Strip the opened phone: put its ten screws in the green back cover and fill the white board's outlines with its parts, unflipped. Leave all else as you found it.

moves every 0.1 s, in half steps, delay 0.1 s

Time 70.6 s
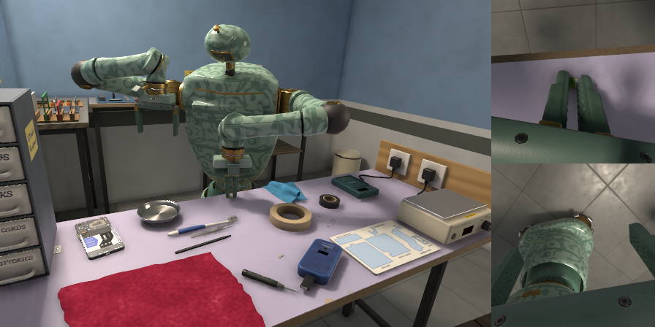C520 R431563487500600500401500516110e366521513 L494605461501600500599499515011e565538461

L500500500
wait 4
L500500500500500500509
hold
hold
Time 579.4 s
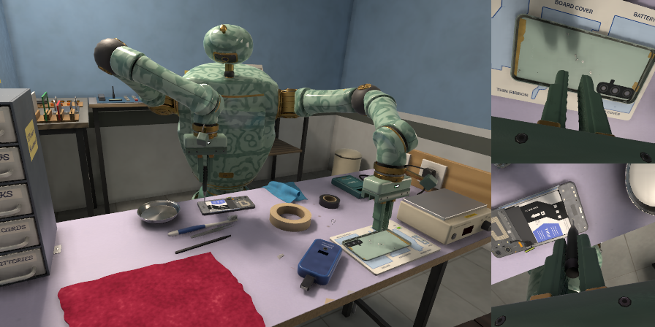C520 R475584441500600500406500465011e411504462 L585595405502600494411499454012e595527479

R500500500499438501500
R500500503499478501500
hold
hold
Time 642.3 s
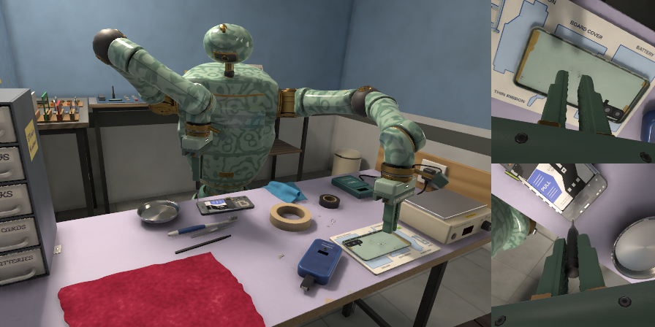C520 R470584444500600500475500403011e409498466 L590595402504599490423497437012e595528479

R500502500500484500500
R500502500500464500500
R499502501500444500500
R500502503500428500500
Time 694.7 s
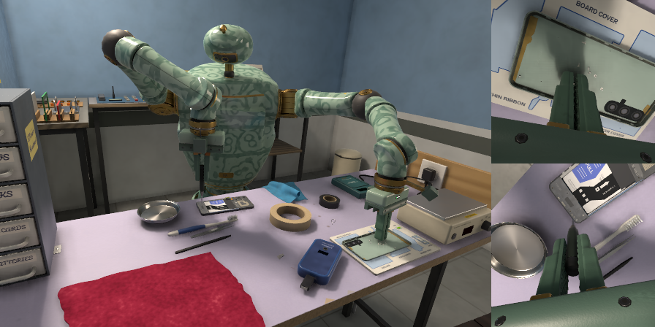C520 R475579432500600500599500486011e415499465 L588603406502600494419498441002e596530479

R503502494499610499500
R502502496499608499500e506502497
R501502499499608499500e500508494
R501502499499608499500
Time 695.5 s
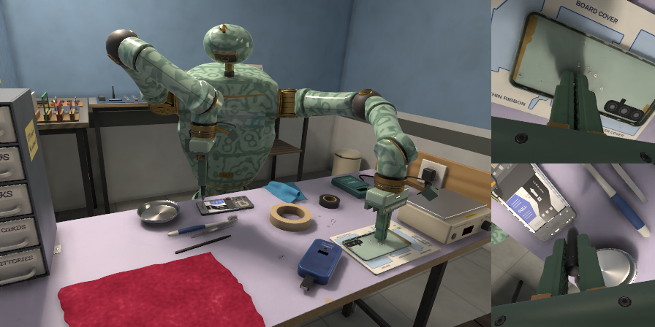C520 R476581430500600500485500401011e418498464 L587602406502600494419498441002e596530479

R500500500499530499500
hold
R499498501500502500500
hold
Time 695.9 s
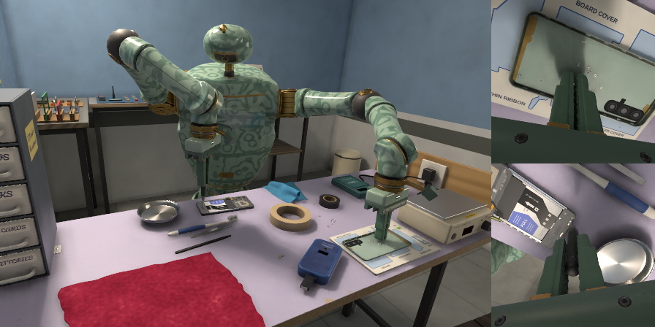C520 R476581430500600500466500406011e419498465 L587602406502600494419498441002e596530479

L501498501500500500510
hold
hold
hold
hold
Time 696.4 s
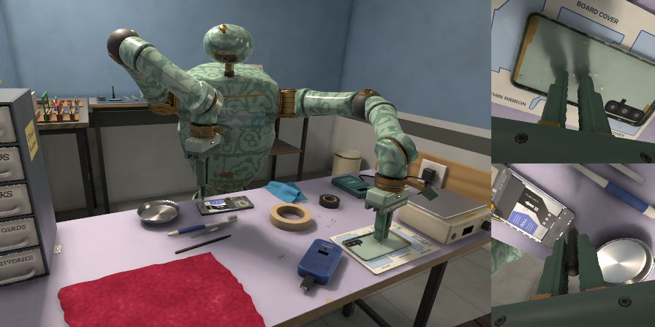C520 R476581430500600500465500406011e419498465 L588602406502600494419498441012e596530479

hold
hold
L499492501
L499482501
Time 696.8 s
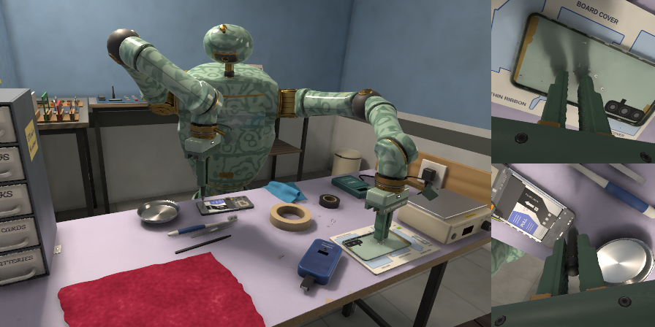C520 R476581430500600500466500406011e419498465 L588602406502600494419498441012e596530479

L500466500
L500458500
L499470501
hold
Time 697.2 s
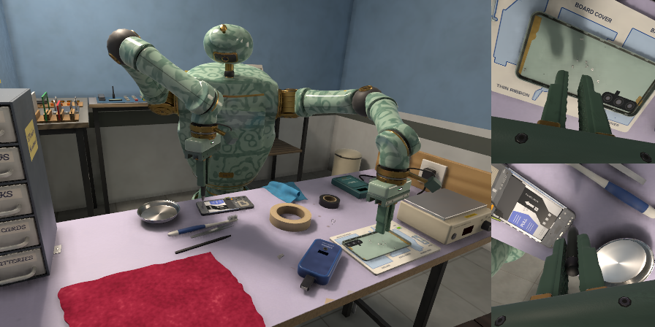C520 R476581430500600500466500406011e419498465 L588596406502600494419498441012e596527480

hold
hold
R500502503
R498508504
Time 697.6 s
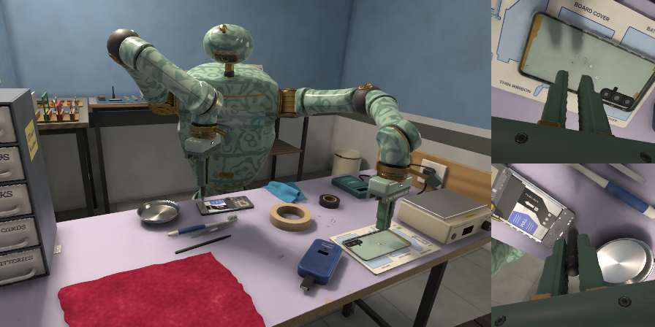C520 R476581430500600500466500406011e419498465 L588595406502600494419498441012e596527480

R498510504
R499506501
R499502501
hold
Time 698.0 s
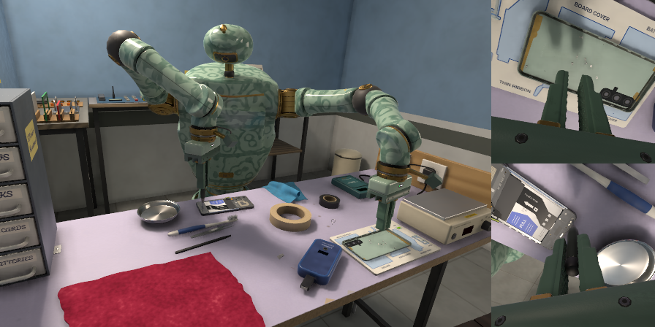C520 R476583430500600500466500406011e419499464 L588595406502600494419498441012e596527480

hold
hold
R500496503
R500494503
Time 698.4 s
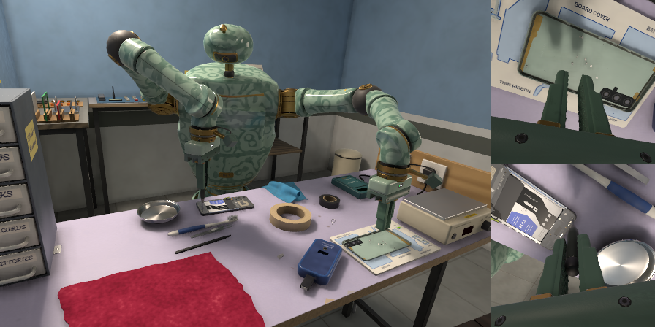C520 R476583430500600500466500406011e419499464 L588595406502600494419498441012e596527480

hold
hold
R500500500
R500502500
hold
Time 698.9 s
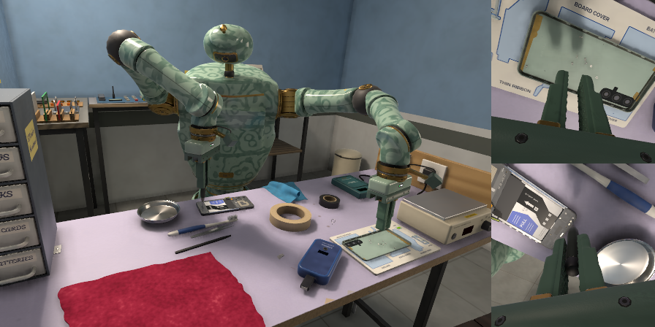C520 R476583430500600500466500406011e419499464 L588595406502600494419498441012e596527480

hold
R500500503
hold
R499500501500498500500
R500500500500484500500
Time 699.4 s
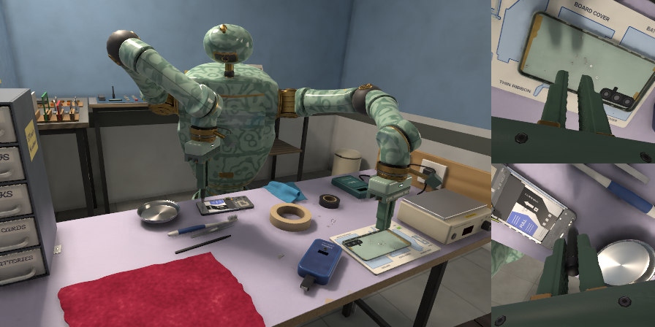C520 R476583430500600500466500406011e419499464 L588595406502600494419498441012e596527480

R501500501500466500500
R500500503500444500500
R500500503501426501500
R499500501501412501500
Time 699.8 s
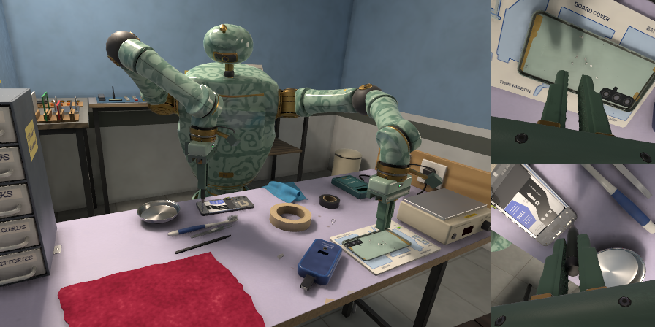C520 R476583430500600499490499400011e418500464 L588595406502600494419498441012e596527480

R499500501503402500500
R500500503503396500500
R501500501501394501500
R501500501501394501500e501502499
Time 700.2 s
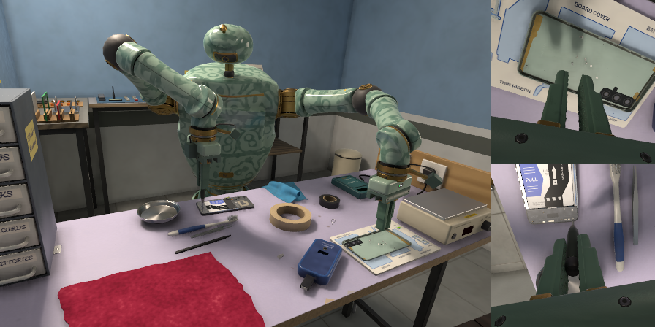C520 R476583430500600500558500419011e417502463 L588595406502600494419498441012e596527480

R500500503500394500500
R500500503500396500500
R499500501501396501500
R499500501503396500500
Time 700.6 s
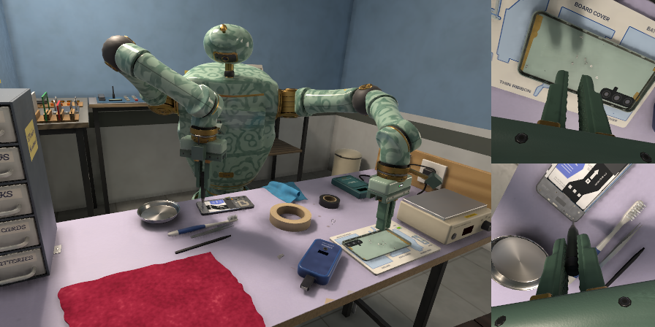C520 R476583430500600499599500486011e416503462 L588595406502600494419498441012e596527480

R499500501501394501500
R499500501501394501500 L499496501
R499500501501396501500
R500500500501394501500
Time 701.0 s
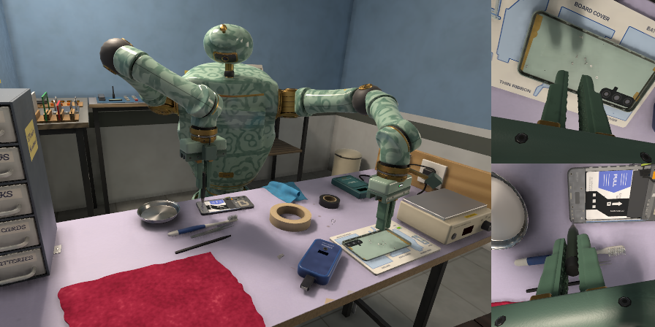C520 R476583430500600500579500561011e415504461 L588595406502600494419498441012e596527480

R500500500501394501500
R499500501500394500500e499498501
R499500501500396500500
R500500500501396501500
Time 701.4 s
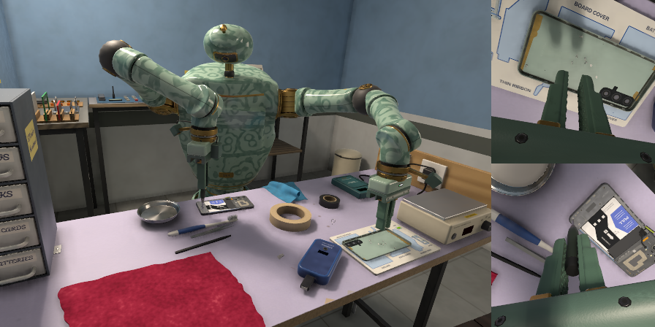C520 R476583430500600500512500599011e414505461 L587595406502600494419498441012e596527480

R500500500501396501500
R500500500500394500500
R500500500500394500500
R500500500500394500500
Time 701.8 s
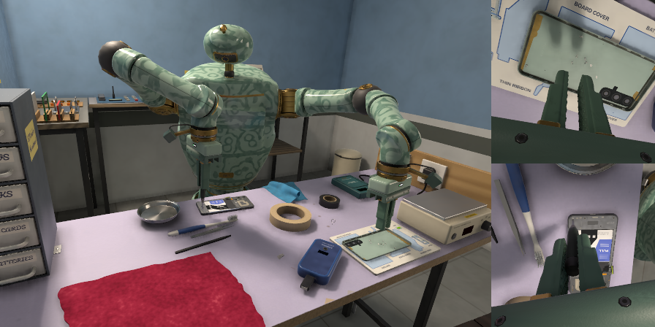C520 R476583430500600500437500578011e414506461 L587595406502600494419498441012e596527480

R500500500500394500500
R500500500500394500500
R500500500499396501500
R500500500499396501500e503498500
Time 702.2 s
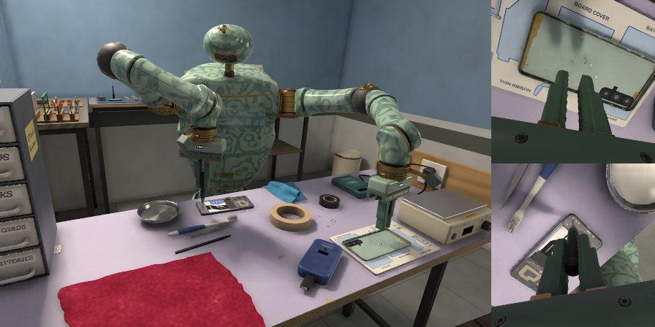C520 R475583430500600500400500509011e413507460 L587595406502600494419498441012e596527480

R501500501501402501500
R501500501501438501500
R501500501500478500500
hold
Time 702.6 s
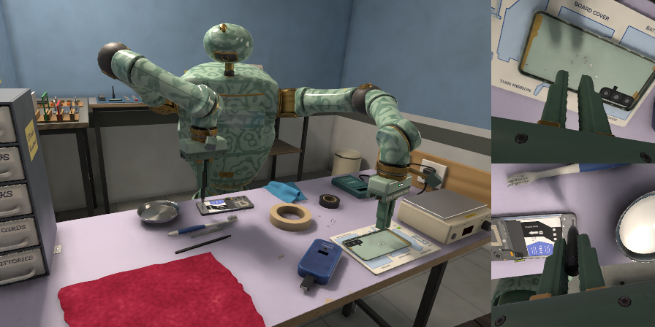C520 R476583430500600500416500446011e414507460 L587595406502600494419498441012e596526480

hold
R499496501
R499490501500504500500
R499488501500514500500
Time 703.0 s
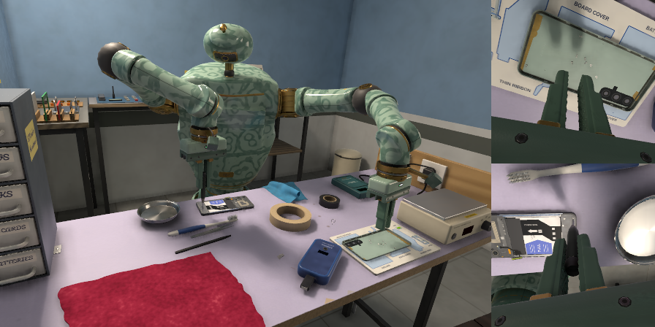C520 R476583430500600500417500445011e413507460 L587595406502600494419498441012e596526480

R500490503499532499500
R501492501499566499500
R500494500499598499500
R499496501499612499500e506492503
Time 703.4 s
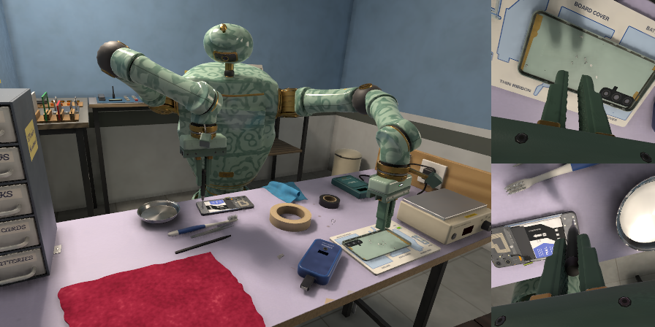C520 R475581430500600500405500470011e413506461 L587595406502600494419498441012e596526480

R499498501499616499500
R500498503499616499500
R500498503499616499500
R499498501499616499500
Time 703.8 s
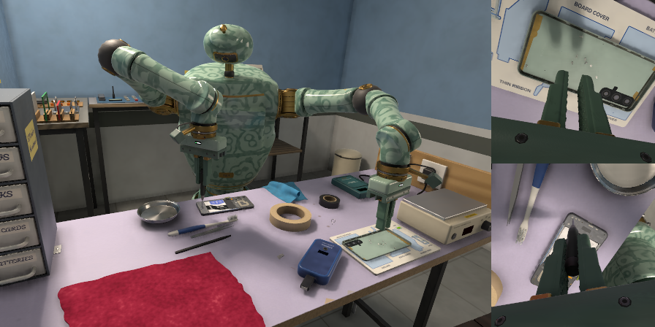C520 R475581430500600500415500553011e414505461 L587595406502600494419498441012e596526480

R500500500499616499500e503494503
R500500500499616499500
R500498503499616499500
R500498503499616499500
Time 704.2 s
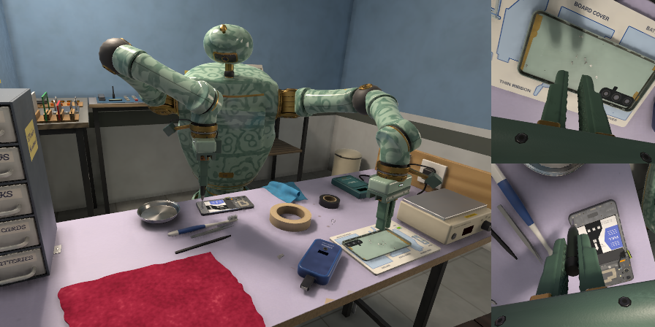C520 R476581430500600500487500599011e414504462 L587595406502600494419498441012e596527480

R499498501499616499500e501492504
R500498500499616499500
R501498501499616499500
R500500503499616499500
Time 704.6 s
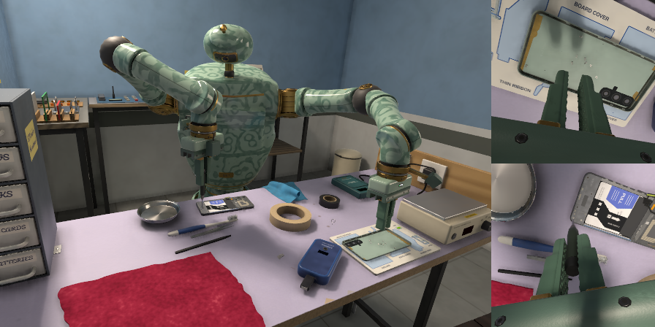C520 R475581430500600500568500573011e415503462 L587595406502600494419498441012e596526480

R499500501499616499500e507490505
R500498500500616500500
R501496501499616499500
R499498501499616499500
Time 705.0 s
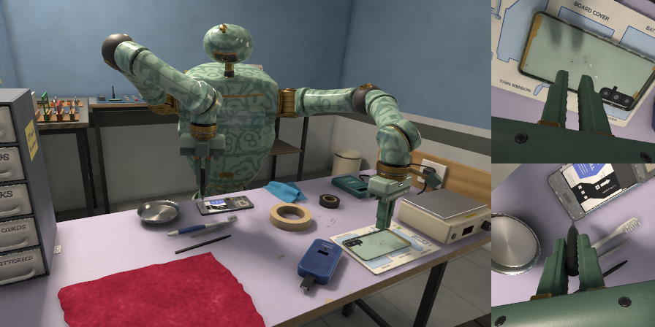C520 R476581430500600500600500494011e416501463 L587595406502600494419498441012e596526480

R499500501499616499500
R500500500500616500500e511488506
R500498500500618500500
R501498501499616499500e501498501
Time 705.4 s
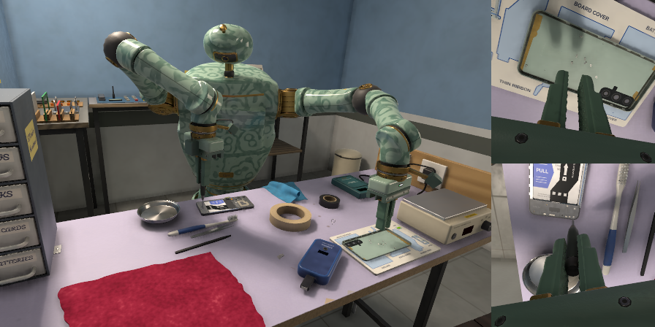C520 R476581430500600500559500419011e417499464 L587595406502600494419498441012e596526480

R500498500499616499500
R499498501499616499500e500500500
R500498503499608499500 L501498501
R499498501500568500500
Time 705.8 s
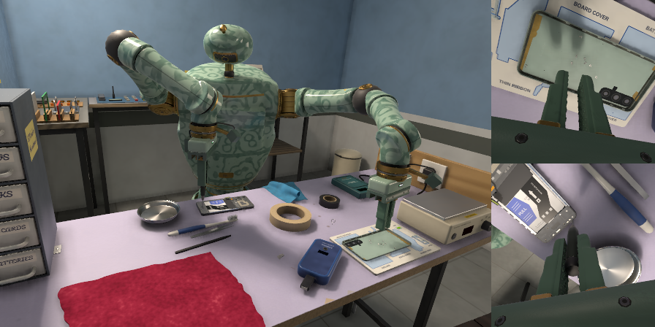C520 R476581430500600500475500403011e418499464 L587595406502600494419498441012e596527480

R500498500500524500500
R500500500500504500500
hold
hold
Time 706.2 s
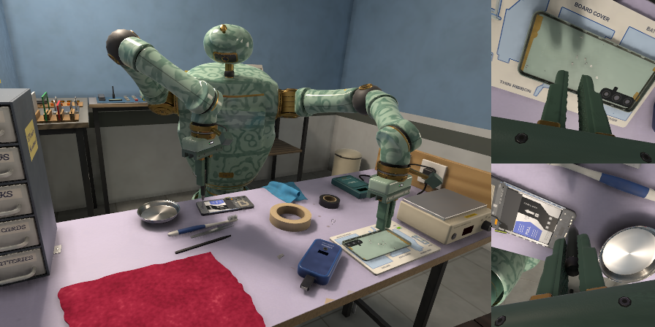C520 R476581430500600500447500415011e418498465 L588595406502600494419498441012e596527480

R500504503
R500510503
R500510503
R499506501
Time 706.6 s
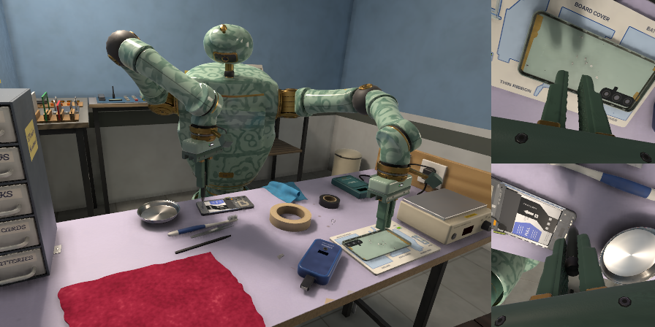C520 R476583430500600500447500415011e418499464 L588595406502600494419498441012e596527480

hold
hold
hold
R501496501
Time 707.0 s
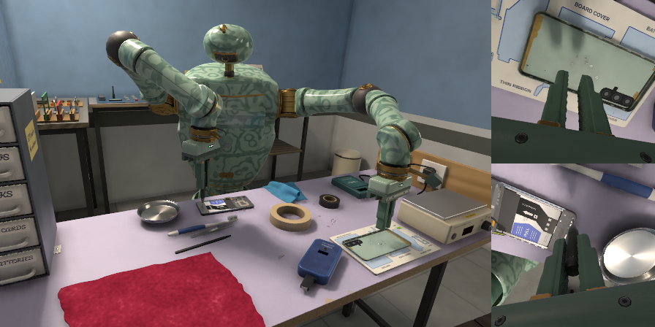C520 R476583430500600500447500415011e418499464 L588595406502600494419498441012e596527480

R501494501
hold
R499498501
R499502501
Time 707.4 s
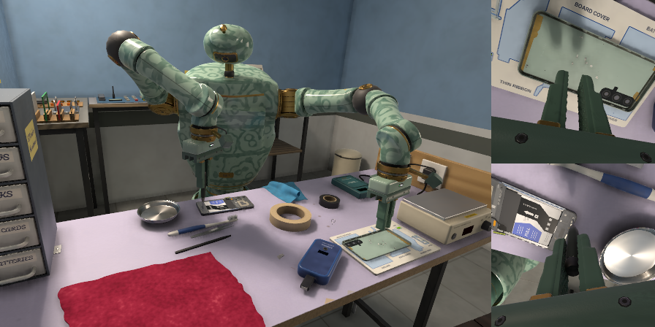C520 R476583430500600500448500415011e419499464 L588595406502600494419498441012e596527480

R499504501
hold
hold
R501502501500484500500
